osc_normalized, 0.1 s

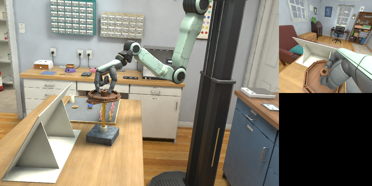R 588 250 251, 7 47 -88, 99 -14 0, 13, tips 20 34 148, 21 78 150, 8 54 76, -13 52 67. Base. Camera 639 1329 601, -19 -93 -31, -98 18 6

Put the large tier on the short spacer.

[0.003, -0.001, -0.027, 0.000, 0.000, 0.000, 1.00, 0.000, 0.000, 0.000, 0.000, 0.000, 0.000, 0.000, 0.000, 0.000, 0.000, 0.000, 0.000, 0.000, 0.000, 0.000]
